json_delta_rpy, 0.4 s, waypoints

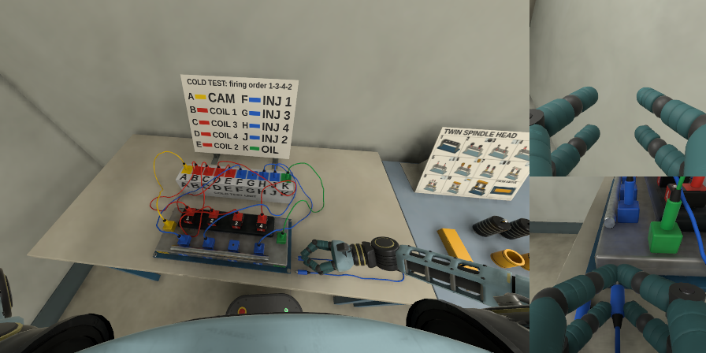R 265 -141 870, 8 92 -37, 100 -8 0, 0, tips 19 -6 130, 19 5 130, -19 12 132, -19 -12 132. L 497 409 1521, 65 -14 75, 61 -49 -62, 30, tips 19 23 131, 19 -24 131, -19 -24 131, -19 23 131. Base. Head -2 52. Camera 127 -2 1471, 61 -2 -79, -4 -100 0

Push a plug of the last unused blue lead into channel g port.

{"right": {"position": {"x": -0.1, "y": 0.2, "z": 3.9}, "rotation": {"roll": 0.5, "pitch": 0.1, "yaw": 0.0}, "thumb": {"thumb_x": 0.0, "thumb_y": 9.3, "thumb_z": -4.2}, "index": {"index_x": 0.0, "index_y": -14.7, "index_z": -7.4}, "middle": {"middle_x": 0.0, "middle_y": -20.3, "middle_z": -9.2}, "ring": {"ring_x": 0.0, "ring_y": 20.3, "ring_z": -9.1}}, "left": {"position": {"x": 0.2, "y": 0.0, "z": -0.1}, "thumb": {"thumb_x": 0.0, "thumb_y": 0.5, "thumb_z": 0.0}, "index": {"index_x": 0.0, "index_y": -0.4, "index_z": -0.1}, "middle": {"middle_x": 0.0, "middle_y": 0.5, "middle_z": -0.5}, "ring": {"ring_x": 0.0, "ring_y": 0.0, "ring_z": 0.3}}, "base": {"forward": 0.1, "left": 0.2, "turn_left": 0.0}, "head": {"pan": 0.1, "tilt": 0.0}}
